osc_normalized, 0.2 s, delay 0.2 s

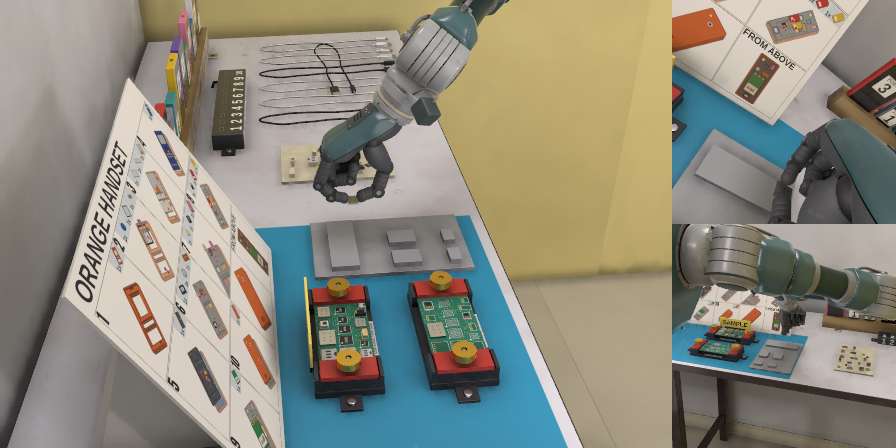R 537 -166 65, -1 1 -100, 100 -8 -1, 2, tips 17 34 106, 18 58 108, 7 43 69, -10 41 62, -21 40 56. Base. Camera 631 740 616, -7 -84 -54, -100 9 -2

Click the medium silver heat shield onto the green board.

[-0.125, 0.318, -0.002, 0.005, -0.019, -0.002, 1.00, 0.000, 0.000, 0.000, 0.000, 0.000, 0.000, 0.000, 0.000, 0.000, 0.000, 0.000, 0.000, 0.000, 0.000, 0.000, 0.000, 0.000, 0.000]
